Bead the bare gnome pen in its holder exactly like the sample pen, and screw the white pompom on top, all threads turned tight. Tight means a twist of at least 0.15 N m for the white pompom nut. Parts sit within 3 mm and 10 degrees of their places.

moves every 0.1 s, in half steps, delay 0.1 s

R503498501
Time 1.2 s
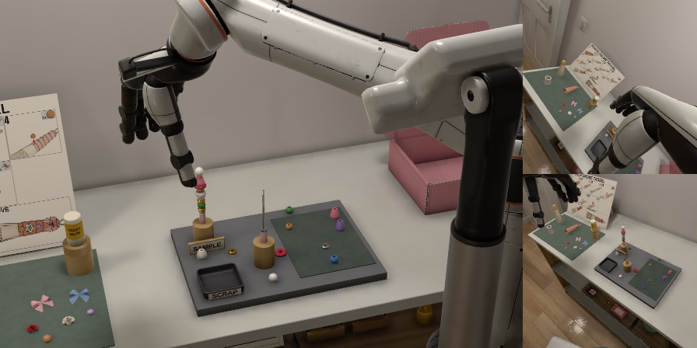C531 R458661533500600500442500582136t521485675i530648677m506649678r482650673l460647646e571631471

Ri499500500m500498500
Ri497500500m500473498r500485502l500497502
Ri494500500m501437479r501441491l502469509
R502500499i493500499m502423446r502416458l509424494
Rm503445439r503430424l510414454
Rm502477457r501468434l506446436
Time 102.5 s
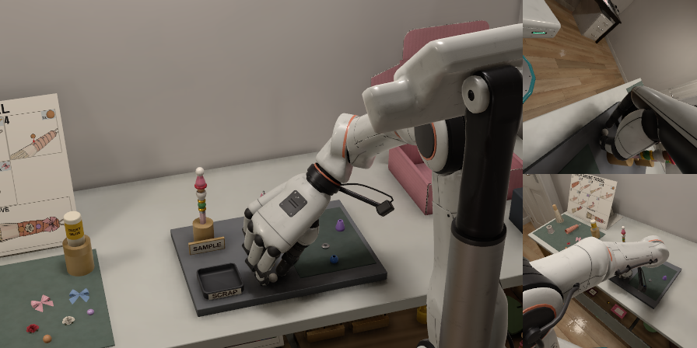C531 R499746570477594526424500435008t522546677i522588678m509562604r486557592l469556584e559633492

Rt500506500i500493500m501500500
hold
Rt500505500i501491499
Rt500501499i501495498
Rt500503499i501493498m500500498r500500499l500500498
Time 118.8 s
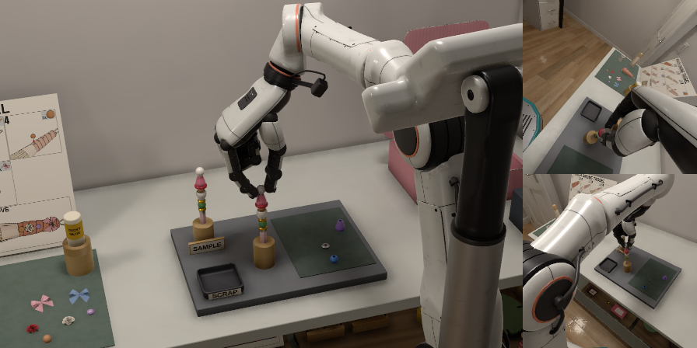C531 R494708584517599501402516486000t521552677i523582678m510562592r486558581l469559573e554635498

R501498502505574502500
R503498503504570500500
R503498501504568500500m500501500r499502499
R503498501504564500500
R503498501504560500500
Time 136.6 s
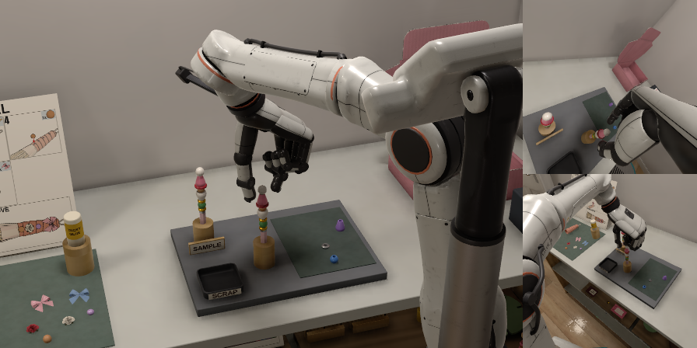C531 R495709584491599487565516574025t521534676i522599678m509562605r486557594l470555584e550633489

R498496501502412504500
R497496499502412504500
R497496499502418504500
R497496499502424504500
R498496501502430505500
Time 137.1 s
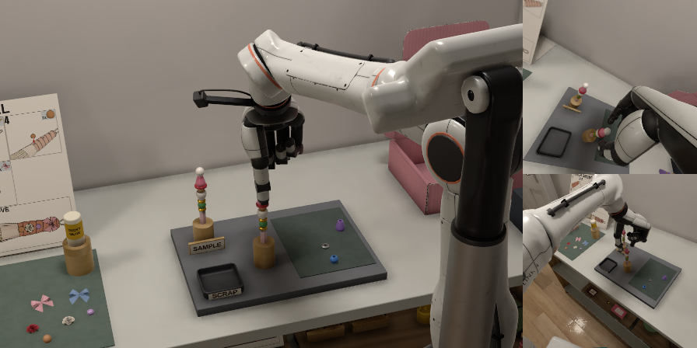C531 R495709584504598483489517598025t521534676i522599678m509562605r486557594l470555584e560631479

R499498498502436505500
R499498498502440504500
R499496498502442504500
R499496498500442504500
R499498498499440503500
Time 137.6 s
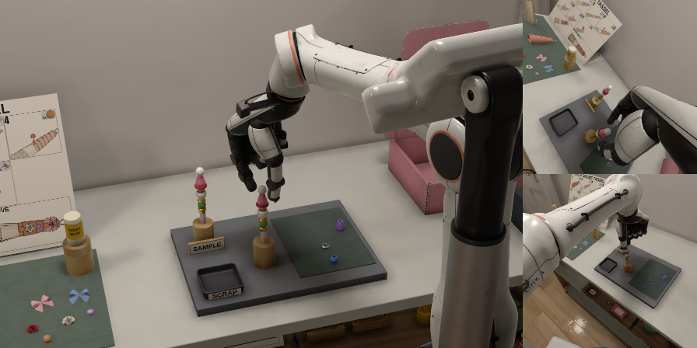C531 R494709584512599489435516574025t521534676i522599678m509562605r486557594l470555584e561631479

R499500498499438503500
R499498498499436503500
R501498497496434502500
R500498496496430502500
R500498496496426502500
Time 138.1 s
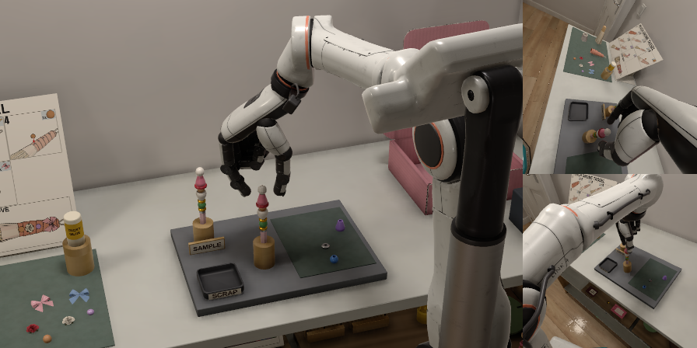C531 R494709584516599498404516522025t521534676i522599678m509562605r486557594l470555584e558632487

R500498496498422501500
R500500496498420501500
R502500495496420500500
R503498497495424498500
R501498497496432500500
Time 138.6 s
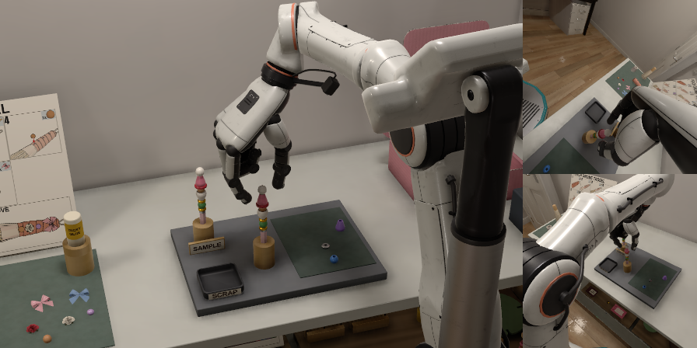C531 R494709583513599510415516450024t521534676i522599678m509562605r486557594l470555584e552636502

R501498497497442499500
R503500497497452497500
R501500497497468497500
hold
R502498499497498499500
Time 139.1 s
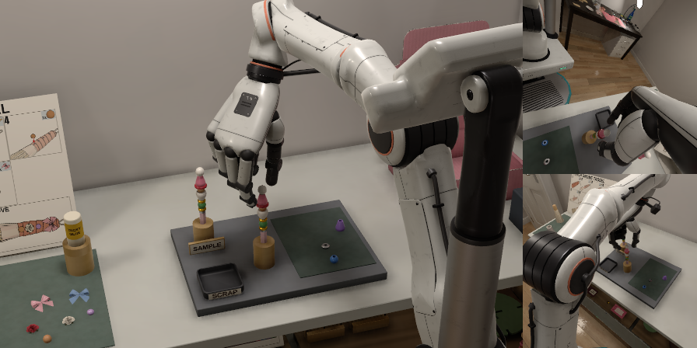C531 R494709583508599514445516418024t521534676i522599678m509562605r486557594l470555584e547641511

hold
hold
hold
Rt500502500i500497500
Rt500505500i500495500
R502498499i500495500
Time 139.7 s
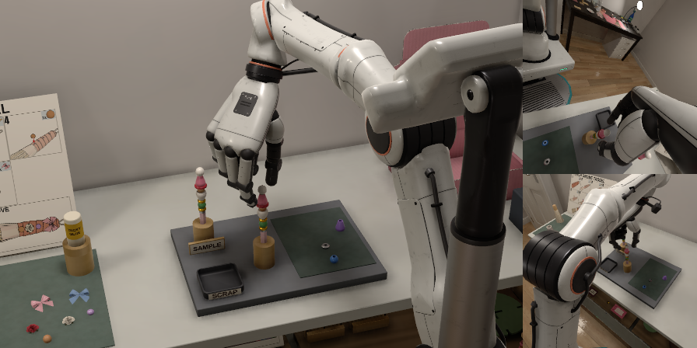C531 R494709583508599513445515418023t521535676i522598678m509562605r486557594l470555584e546641512

Rt500504500i500494500
Rt500504500i500495500
Ri500494500
Rt500504500i500494500
Rt500504500i500494500
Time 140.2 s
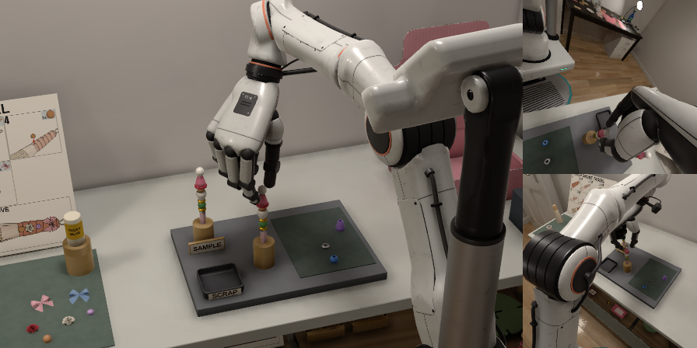C531 R494709583508599513445515418012t522542677i522589678m509562605r486557594l470555584e546641512

Rt500504500i501494500
Rt500504500i501494500
Rt500504500i501494500
Rt499504500i500494500
Rt500502500i500496499
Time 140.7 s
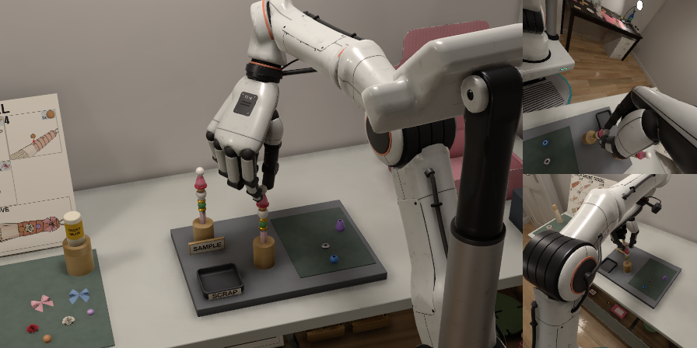C531 R494709583508599513445515418003t522547677i523581679m509562605r486557594l470555584e546641512

Rt501508498i501492497m500500497r500500497l500501498
Rt502514495i503487494m500499495r500500496l501501496
Rt502516495i503486495r500500496
R502498499500502500500t502516495i503485495m500500495r500500496l501501496
R502498499502518499500i502485495m500500495r500500496l501501497
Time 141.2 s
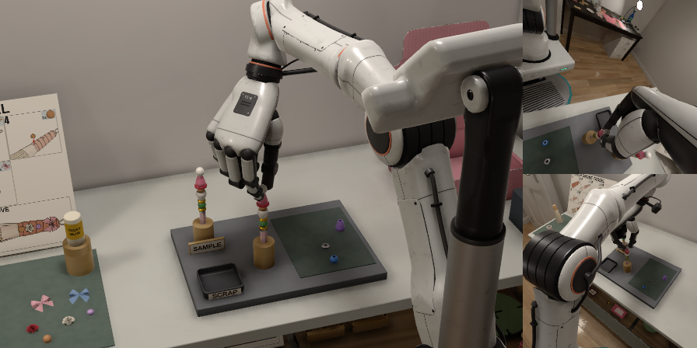C531 R494709583508599513445515418000t521549676i524579678m509561600r486557590l470556581e546641512

R502498499502536499500r500501496l501501497
R499498498500552500500m500500496r500501496l500501497
R498498501501564502500m500500496r500501496l500501497
R498498501503572501500
R500498500503580501500t504515496m500501496r500501496l500501497
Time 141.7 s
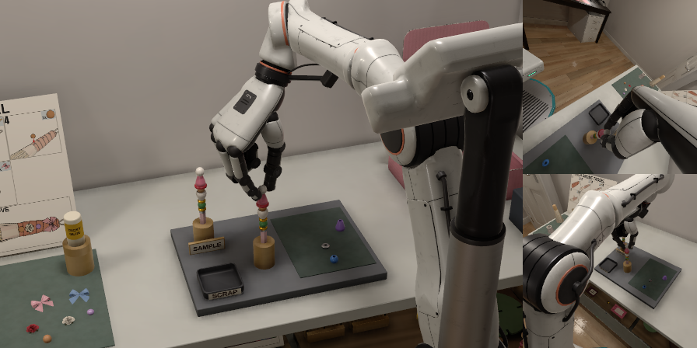C531 R494709584515599507415516450000t520549676i524579678m509562593r486558584l470558575e550638506

R501498502503580503500
R503496501505578502500
R503496501505578502500m500502498r499502499
R503498501505576502500
R503498501505570502500
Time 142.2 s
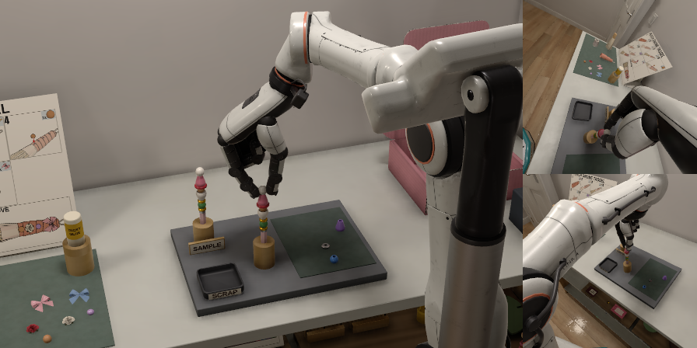C531 R494709584516599495404517522001t521549676i524579678m509564589r486559580l469559573e556633491

R503498501504568500500r500502499
R503498501504564500500
R503498501504562500500
R504498500502560499500
R504498498502560499500
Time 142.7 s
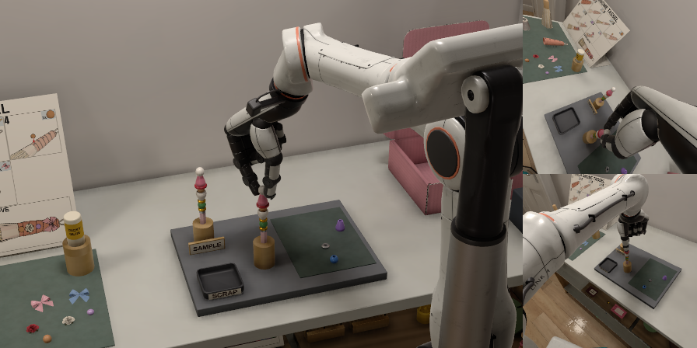C531 R494709584510599487435516575002t521549676i524579678m509565589r486561580l469559573e560631480

R503498501504560498500
R503496501504562498500t505515496
R504498498501564497500
R504498498501570497500
R504498498501578497500
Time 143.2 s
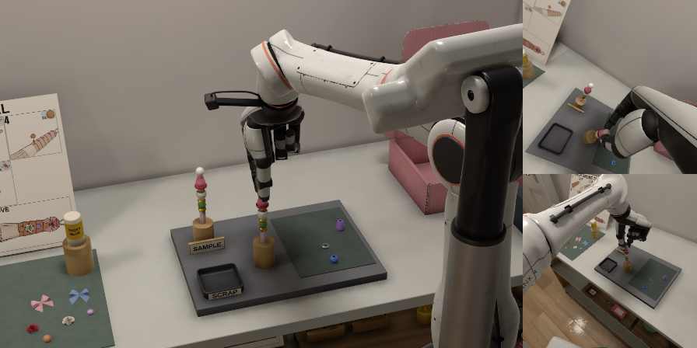C531 R495709584501599484490516598002t522549677i524579678m509565589r486561580l469559573e561631477

R505498498501584497500
R505498498501590497500
R504498498498592496500
R503498497498592496500
R503498497498592496500
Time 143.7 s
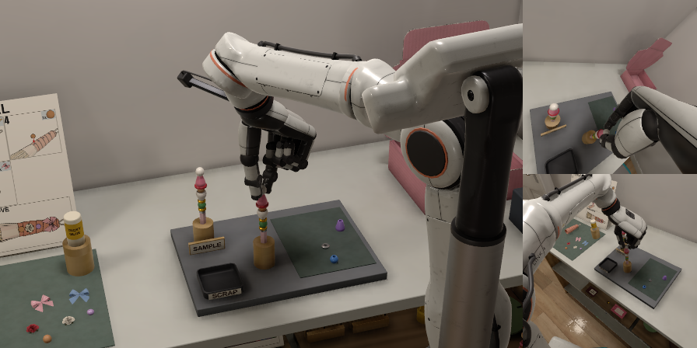C531 R495709584488599489566516573002t522549677i524579678m509565589r486561580l469559573e554632485

R502498495498590496500
R502500495497592499500
R500500496497592499500
R500498496497590499500
R500500496497590499500
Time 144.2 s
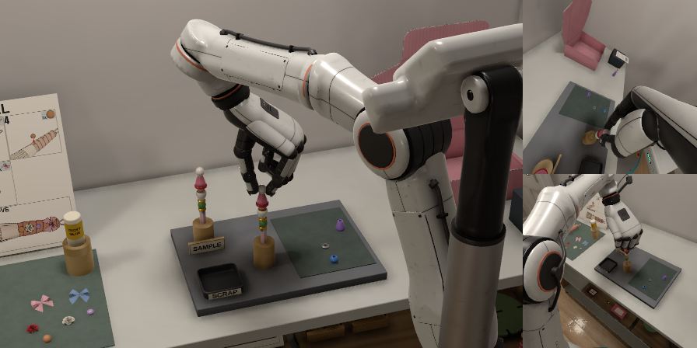C531 R495708583484599502599516496002t522549677i524579678m509565589r486561580l469559573e541637499

R500500496497590499500
R498500495498592501500
R498500495498592501500
R500500496498590501500
R498500496499586503500
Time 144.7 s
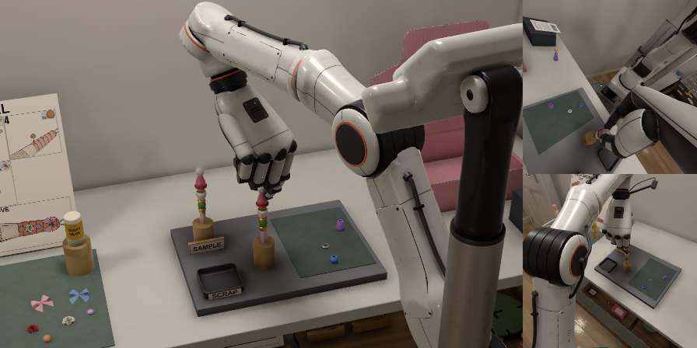C531 R495709583491599513560516421002t522549677i524579678m509565589r486561580l469559573e536645512

R498498496499576503500
R499498498499564503500
R500498500499550503500
R499498498501538502500
R499498498502522504500
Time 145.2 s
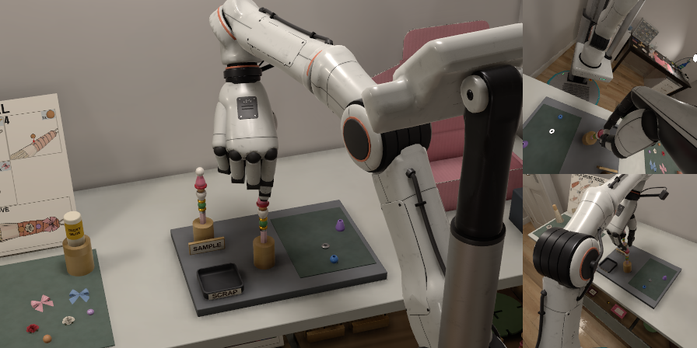C531 R494709583501599515503515401002t522549677i524579678m509565589r486561580l469559573e539646516

R502498499
hold
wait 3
Rt502508498i501493498
Rt501500500i500499500
Rt500499500i500501500
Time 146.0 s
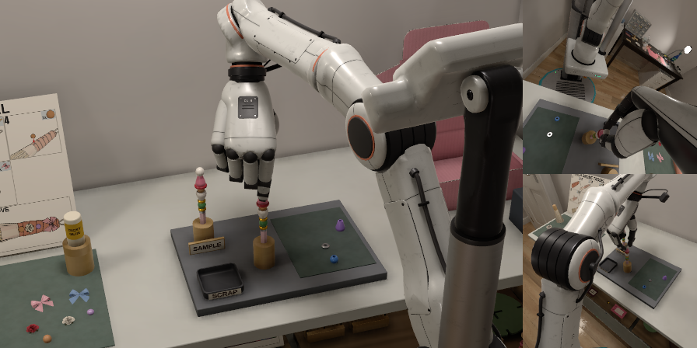C531 R494709583500599516497516401004t522548677i524580679m509565589r486561580l469559573e540645516

Rt500498500i500501500
Rt500498500i500502500
Rt501497500i500503500
Ri499503499
Rt500500499
Rt499502500i499503500m500497505r500497504l500499502
Rm500499505r500496506l501497508
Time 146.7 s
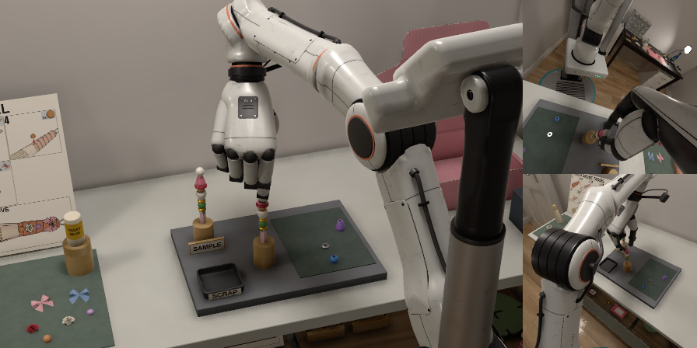C531 R494709583500599516496516401009t523544677i523584678m509565589r486561580l469559573e540645516

R501498497500490500500t499496500i499508500m500500508r500497510l500498505
R504498498500476500500t500489500i499512500m500500505
R504498498500458500500i499511500m500496507r500500506l500500502
R504498498499444498500t500493500m500498506
R504500500499432498500m499500507r500500503l501500502
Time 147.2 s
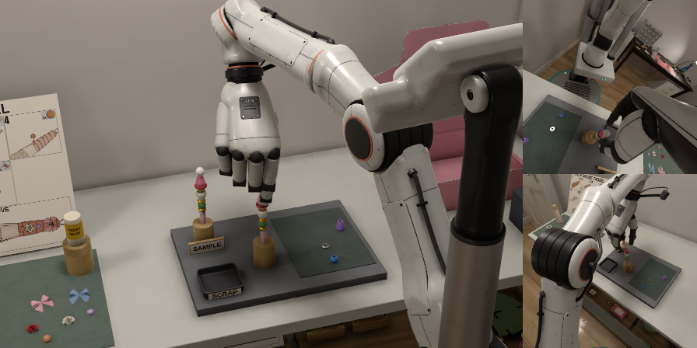C531 R495709583497599516515516402021t522537677i522596678m509562599r486557590l469557579e539645516

R505500502499420498500m499501503l501500502
R505498502499412498500m500501502l501500502
R504498500499408498500m500501501l500500502
R505500502501408497500l500500502
R505498502502408499500
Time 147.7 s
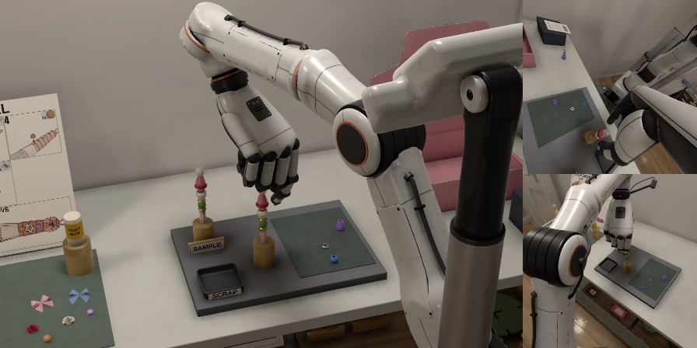C531 R495709583487599509578516440024t522534677i522599678m509561605r486557593l470556582e536644511

R503496503502410499500l501499501
R502496504502410499500l501499501
R502496504502410499500
R501498502502408499500
R499496503503410501500
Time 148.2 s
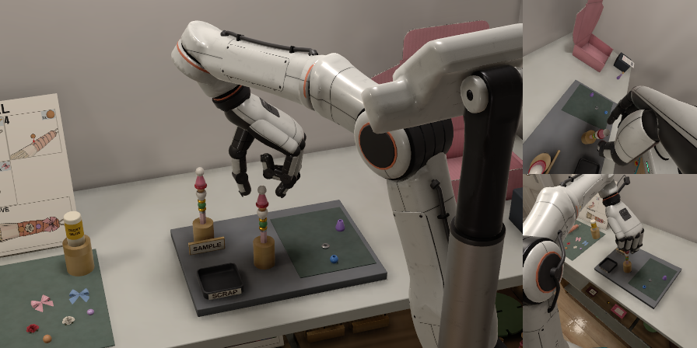C531 R495709584485599495596516523025t522534677i522599678m509562605r486557594l470555584e543636497

R497496503501408502500
R498496501501408502500
R498498501502410504500
R498496501502410505500
R498496501504412505500
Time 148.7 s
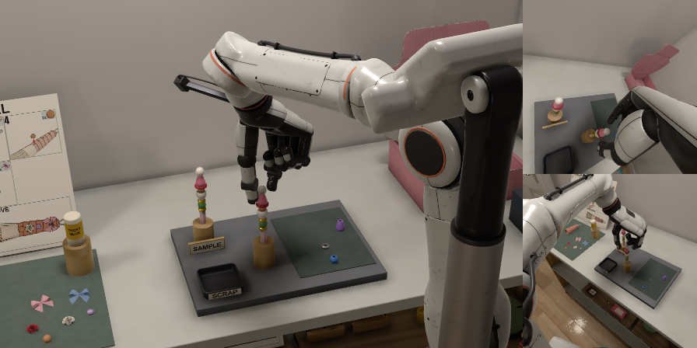C531 R495709584494599484544517588025t522534677i522599678m509562605r486557594l470555584e555632484

R497496499503418503500
R497496499502424504500
R497496499502430505500
R500498500502436505500
R499498498502440504500
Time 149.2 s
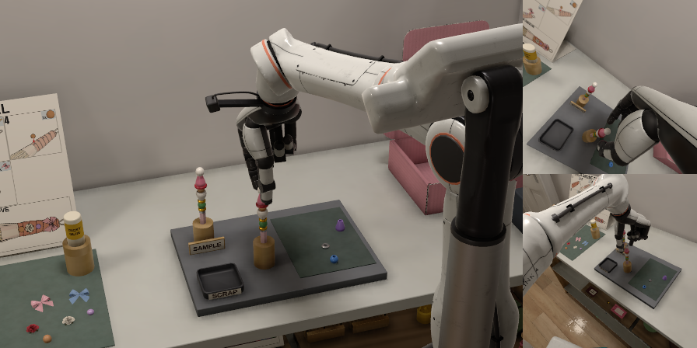C531 R494709584507599485470517594025t522534677i522599678m509562605r486557594l470555584e561631478

R499498498499442503500
R499496498499442503500
R499498498500442504500
R499498498499438503500
R499498498499436503500
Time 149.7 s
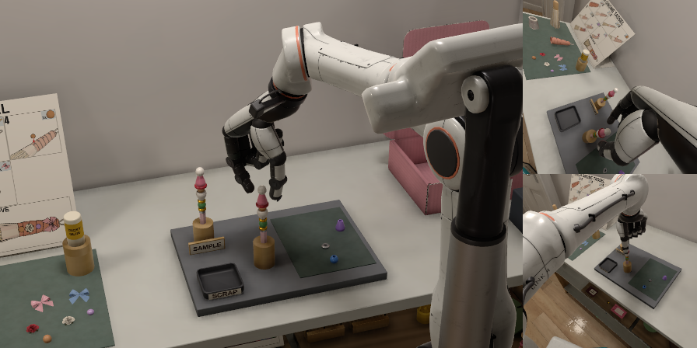C531 R494709584513599491423516562025t522534677i522599678m509562605r486557594l470555584e560631481

R498498496497434503500
R501498497496430502500
R501498497498426501500
R500500496498422501500
R500500496496420500500
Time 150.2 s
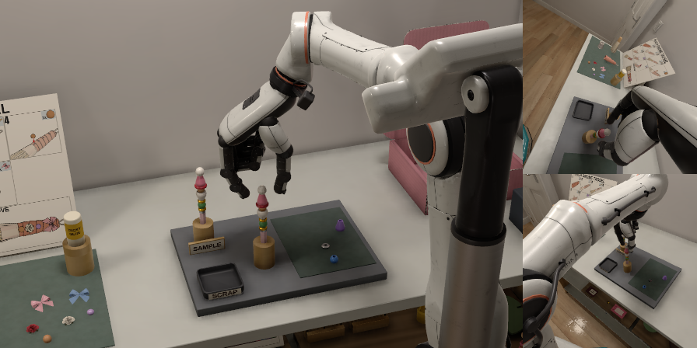C531 R494708584516599501401516501025t522534677i522599678m509562605r486557594l470555584e556633492

R501500497496420500500
R503498497496424500500
R502498495497430499500
R503500497497442497500
R503500497497454497500
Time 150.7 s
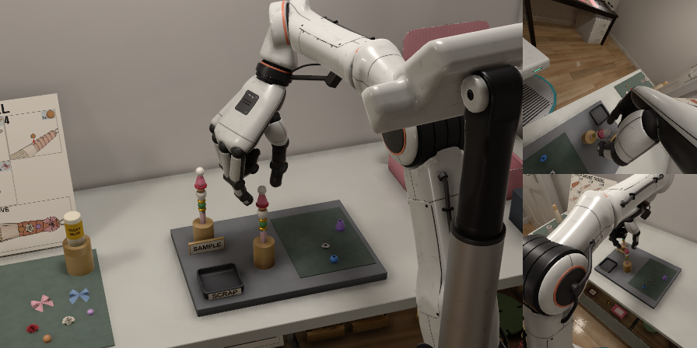C531 R494708583510599512427516434025t522534677i522599678m509562605r486557594l470555584e549638506

R502500499497470497500
hold
hold
R501498497
R501498497500500500500
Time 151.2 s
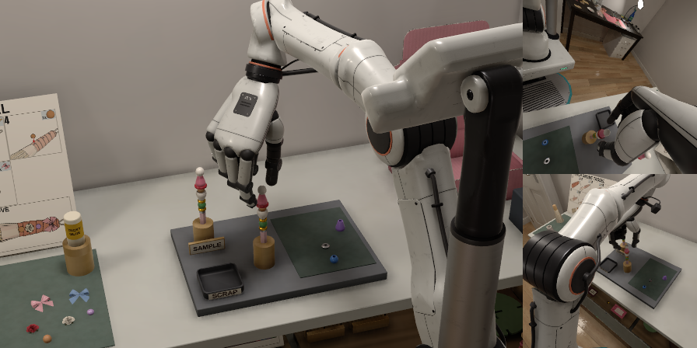C531 R494709583508599513445516418025t522534677i522599678m509562605r486557594l470555584e546641511

hold
hold
Rt500505500i500494500
R502498499
Ri500494500
Rt500504500i500494500
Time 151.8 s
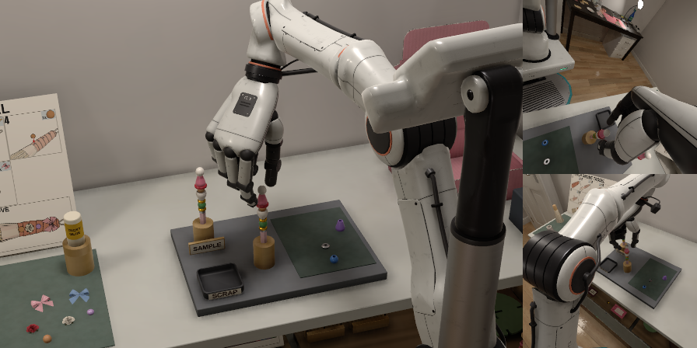C531 R494709583509599513445516418019t522538677i522595679m509562605r486557594l470555584e546641511

Ri500494500
Rt499504500i500493500
Rt499504500i500493500
Rt499504500i500493500
Rt500504500i501493500
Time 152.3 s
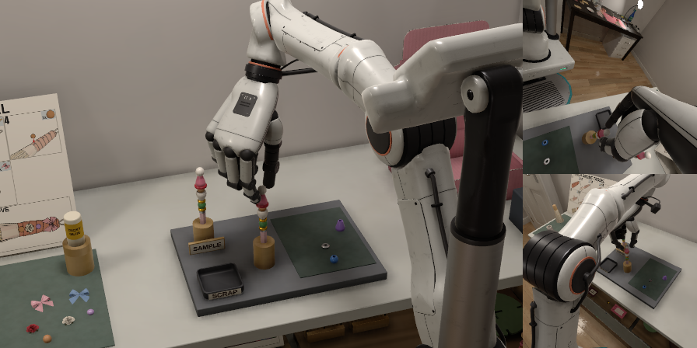C531 R494709583509599513445516418009t521543677i522586679m509562605r486557594l470555584e546641511

Rt500505500i501493500
Rt500505500i501493499
Rt501503499i501495498
Rt501509497i501490496m500500497r500500497l500501498
Rt502515495i502486494m500499495r500500496l501500496
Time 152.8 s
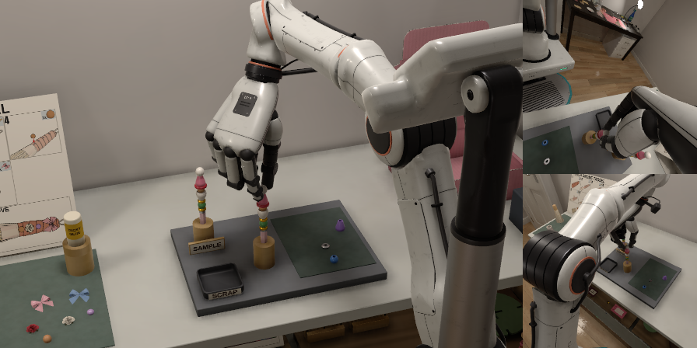C531 R494709583509599513445516418003t521546677i523579679m509562605r486557594l470555584e546641511

R502498499500510500500t502516495i502485495m500500495r500500496l501501496
R502498499500526500500m500500495r500500496l501501496
R500498500500544500500m500500496r500500496l501501496
R500498500501558502500m500500496r500501496
R500498500503570501500m500500496r500501496l500501497
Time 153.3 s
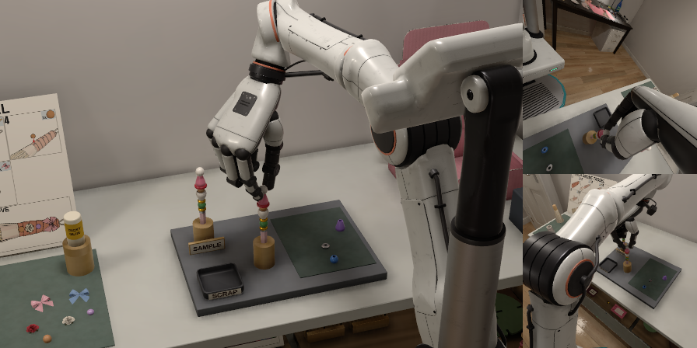C531 R494709583512599511430516430001t520548676i523578679m509562598r486557587l470557578e548640509

R500498500503578501500m500500496r500501496l500501497
R501498502503580503500m500500496r499501496l500501497
R501498502503580503500t504515496m500500496r499501497l500501497
R503498501503578503500
R503498501504574500500m500501497r500502498
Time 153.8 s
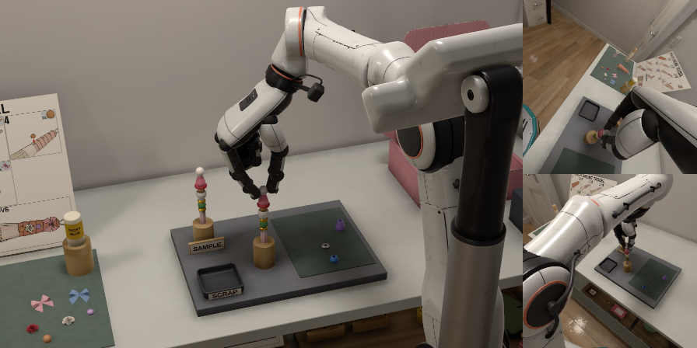C531 R494709584517599499402516494001t520548676i523578678m509562592r486558581l470558574e555634496

R503498501504572500500
R503498501504568500500
R503498501504566500500
R503498501504562500500
R503498501504560500500
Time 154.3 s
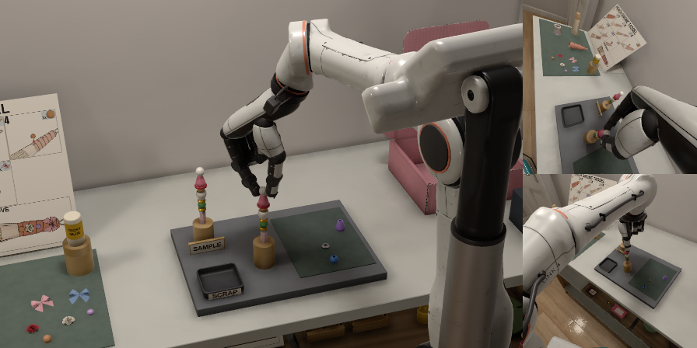C531 R494709584513599489420517557002t520547676i523578678m509563589r486560580l469559572e559631483

R504498498504560498500
R504498498504560498500
R504498500502560499500
R504498500502564499500
R504498498501568497500
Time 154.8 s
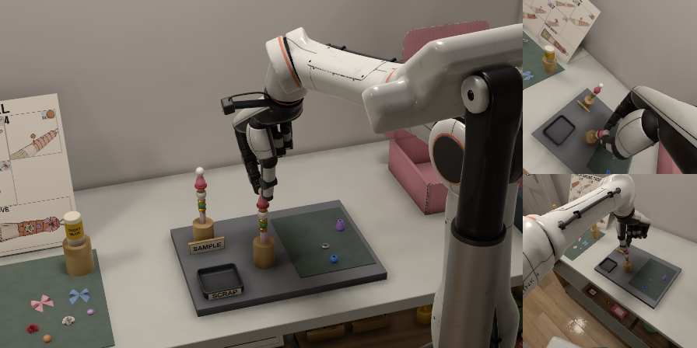C531 R495709584505599485465516592002t520547676i523578678m509563589r486560580l469559572e562631477

R504498498501574497500
R504498498501582497500
R504498498500586496500
R504498498498588496500
R504498498498592496500
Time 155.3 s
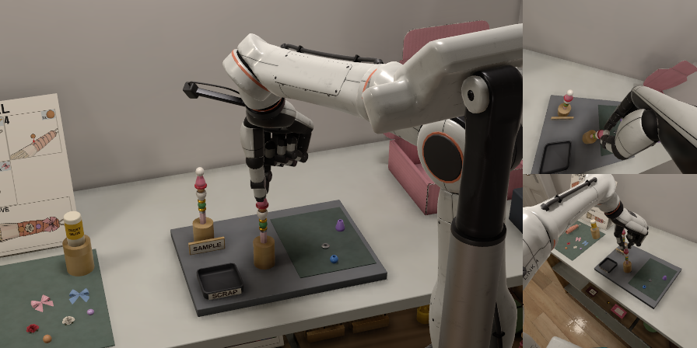C531 R495709584493599486537516592002t520547676i523578678m509563589r486560580l469559572e558631481

R505498496498592496500t505516496m500501499r499501499l500501500
R502500495498592496500
R502500495497590497500
R499500494497590499500
R499500494497590499500
